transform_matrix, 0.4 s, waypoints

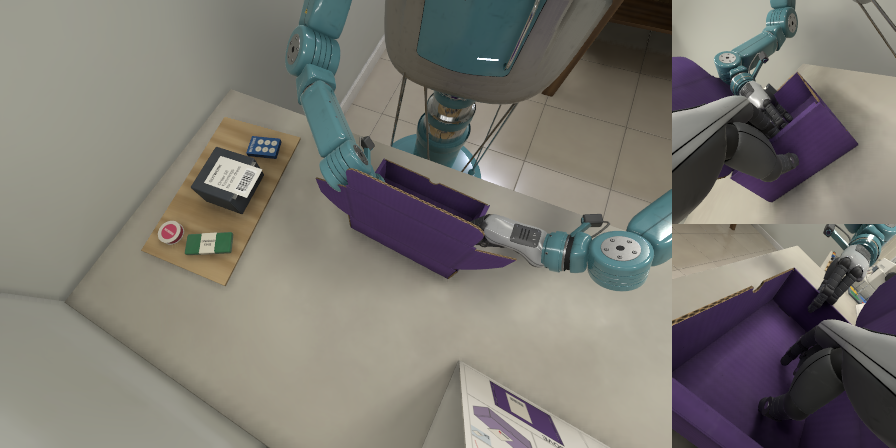R 467 9 17, -6 0 -100, 2 100 0, 34, tips 15 13 124, 16 80 125, 6 44 75. L 460 160 52, 2 -38 -93, 0 93 -38, 0, tips 15 -40 123, 16 -59 124, 6 -46 63. Base. Camera 732 57 657, -29 -25 -93, -45 89 -10
right matrix: -0.998 0.021 -0.064 0.467 0.021 1.000 0.002 0.009 0.064 0.000 -0.998 0.017; gripper: 0.034; thumb: 0.015 0.013 0.124; index: 0.016 0.080 0.125; middle: 0.006 0.044 0.075
left matrix: -1.000 0.003 0.018 0.460 -0.004 0.926 -0.377 0.160 -0.017 -0.377 -0.926 0.052; gripper: 0.000; thumb: 0.015 -0.040 0.123; index: 0.016 -0.059 0.124; middle: 0.006 -0.046 0.063
base: 0.000 0.000 0.000

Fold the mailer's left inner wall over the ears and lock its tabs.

right matrix: -0.998 0.021 -0.065 0.467 0.021 1.000 0.001 0.009 0.065 0.000 -0.998 0.017; thumb: 0.015 0.014 0.125; index: 0.015 0.080 0.125
left matrix: -1.000 0.002 0.016 0.460 -0.004 0.925 -0.380 0.160 -0.015 -0.380 -0.925 0.051; thumb: 0.018 -0.057 0.116; index: 0.019 -0.040 0.117
base: 0.002 0.000 0.001
